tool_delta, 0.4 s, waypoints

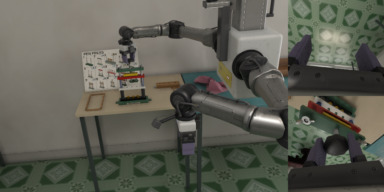R -142 570 1665, 0 100 0, 76 0 65, 46. L 98 579 784, 0 100 0, -2 0 100, 94. Base. Camera 1628, -4 45 89, 100 8 0

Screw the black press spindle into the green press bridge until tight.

R500499501500500607490 L500500500 B500500500
